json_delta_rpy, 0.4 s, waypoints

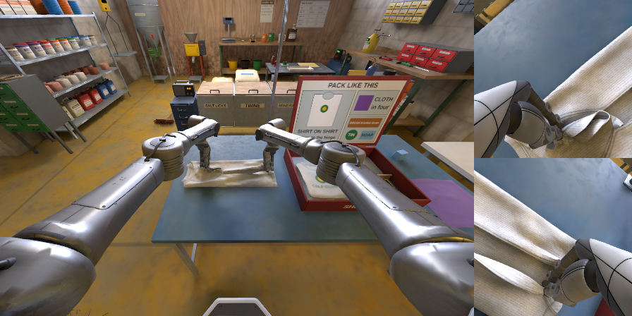R 728 -165 30, -65 0 -76, 76 0 -65, 0, tips 18 47 134, 26 56 136, 8 54 137, -11 51 132. L 755 168 37, -64 0 -77, -77 0 64, 0, tips 18 -45 135, 26 -55 136, 3 -50 134, -11 -49 131. Base. Head 0 42. Camera 142 1 648, 74 0 -67, 0 -100 0

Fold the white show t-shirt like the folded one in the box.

{"right": {"position": {"x": -1.6, "y": -1.0, "z": 0.1}, "thumb": {"thumb_x": 4.7, "thumb_y": 37.2, "thumb_z": -21.4}, "index": {"index_x": -6.8, "index_y": -23.7, "index_z": -11.5}, "middle": {"middle_x": -2.5, "middle_y": -14.8, "middle_z": -8.4}, "ring": {"ring_x": 0.0, "ring_y": -0.1, "ring_z": 0.0}}, "left": {"position": {"x": -0.1, "y": -0.6, "z": 0.1}, "rotation": {"roll": 0.1, "pitch": 0.0, "yaw": 0.0}, "thumb": {"thumb_x": 5.0, "thumb_y": -38.9, "thumb_z": -21.9}, "index": {"index_x": -7.8, "index_y": 25.3, "index_z": -12.1}, "middle": {"middle_x": 2.7, "middle_y": 8.3, "middle_z": -4.5}, "ring": {"ring_x": 0.1, "ring_y": -1.9, "ring_z": 0.8}}, "base": {"forward": -0.1, "left": 0.0, "turn_left": 0.0}, "head": {"pan": -0.1, "tilt": 0.0}}
